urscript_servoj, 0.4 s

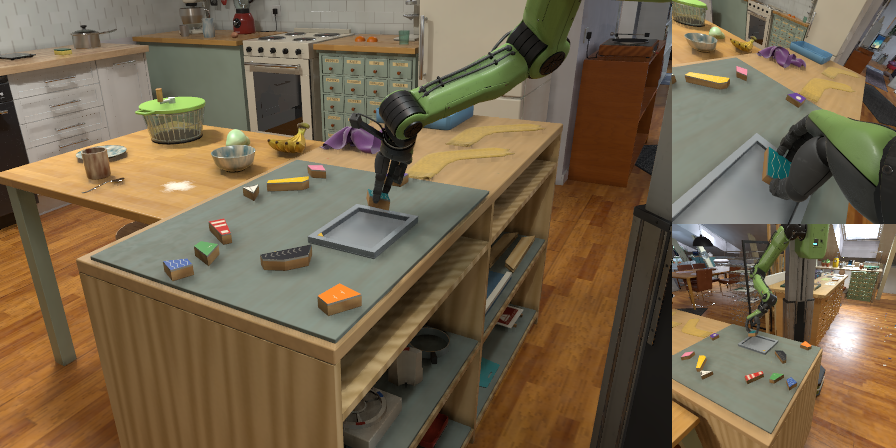R joints -22 37 99 -88 139, 264 -479 86, 24 -10 -97, -54 -84 -5, 31, tips 15 23 124, 24 70 125, 6 68 125, -10 43 55. Torso joints 914. Base. Camera 645 591 516, -24 -88 -40, -96 27 -3
servoj([-0.3918, 0.6380, 1.7228, -1.5357, 2.4195])
rq_move(173)
set_thumb([0.015, 0.023, 0.124])
set_index([0.024, 0.070, 0.125])
set_middle([0.006, 0.068, 0.125])
set_ring([-0.010, 0.043, 0.055])
set_torso([0.914])
set_base([0.000, 0.000, 0.0000])

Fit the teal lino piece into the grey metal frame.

servoj([-0.1280, 0.4664, 1.6036, -1.9059, 2.6354])
rq_move(212)
set_thumb([0.016, 0.038, 0.121])
set_index([0.023, 0.062, 0.123])
set_middle([0.006, 0.061, 0.122])
set_ring([-0.010, 0.042, 0.056])
set_base([0.000, 0.000, 0.0003])
